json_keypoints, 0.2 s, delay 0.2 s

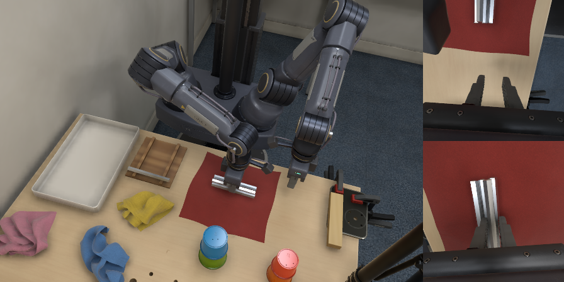R 407 157 26, -1 0 -100, 100 0 -1, 18. L 370 321 91, 0 0 -100, -100 1 0, 30. Base. Camera 1049 234 988, -63 -16 -76, -31 95 6
{"right": {"points": [408.3, 156.8, 145.6, 388.5, 156.8, 25.8, 426.3, 156.9, 25.5]}, "left": {"points": [370.1, 320.8, 211.5, 345.0, 320.7, 91.5, 394.5, 320.4, 91.4]}, "base": [0.0, 0.0, 0.000]}

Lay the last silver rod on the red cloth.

{"right": {"points": [407.7, 155.8, 160.3, 384.7, 155.7, 40.5, 428.5, 155.8, 40.1]}, "left": {"points": [370.0, 320.7, 211.5, 345.1, 320.7, 91.5, 394.6, 320.4, 91.4]}}
